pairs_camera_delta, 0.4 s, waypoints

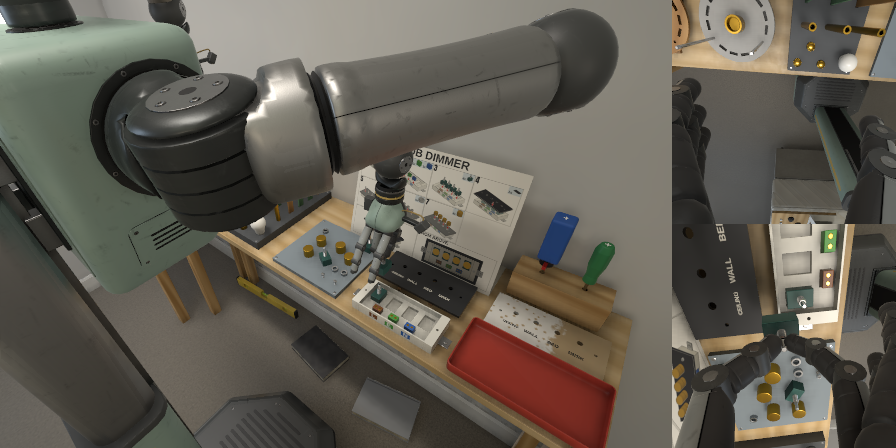R 110 68 783, 1 82 57, -64 44 -63, 0, tips 0 -10 145, 23 82 144, 0 8 146, -23 82 143. L -368 -301 923, 6 79 61, 77 35 -54, 126, tips 0 76 145, 23 -74 147, 0 -74 147, -23 -74 147. Base. Camera 654, -6 -79 -61

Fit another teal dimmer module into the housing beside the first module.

R: position x=+22 y=+63 z=-22 rotation rx=-0.1 ry=+0.2 rz=+0.0 grip=-1 thumb thumb_x=+0 thumb_y=+8 thumb_z=-3 index index_x=+0 index_y=-2 index_z=+1 middle middle_x=+0 middle_y=-13 middle_z=-6 ring ring_x=+0 ring_y=-4 ring_z=+1 | L: position x=+0 y=+0 z=+0 rotation rx=+0.0 ry=-0.1 rz=+0.0 | base forward=+0 left=+0 turn_left=+0.0
